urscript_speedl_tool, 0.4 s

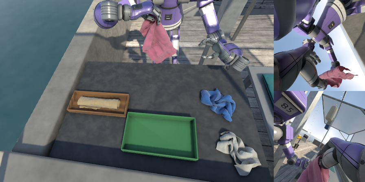R 48 408 645, 60 78 17, 79 -61 4, 0, tips 14 47 122, 21 54 125, 4 53 124, -13 50 122. L 315 621 635, -98 -11 -14, 8 40 -91, 59, tips 15 -10 124, 21 -84 125, 4 -84 125, -13 -85 122. Base. Camera 1647, -9 85 52, 99 11 0

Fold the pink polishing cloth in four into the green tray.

speedl(in_tool([0.003, 0.002, -0.004, 0.01, 0.06, -0.08]), a=5) # right
rq_move(255) # right
set_thumb([0.000, 0.000, 0.000]) # right
set_index([0.000, 0.000, 0.000]) # right
set_middle([0.000, 0.000, 0.000]) # right
set_ring([0.000, 0.000, 0.000]) # right
speedl(in_tool([0.020, -0.008, 0.000, -0.02, 0.03, 0.21]), a=5) # left
rq_move(97) # left
set_thumb([0.000, 0.000, 0.000]) # left
set_index([0.000, 0.000, 0.000]) # left
set_middle([0.000, 0.000, 0.000]) # left
set_ring([0.000, 0.000, 0.000]) # left
set_base([0.000, 0.000, 0.000])
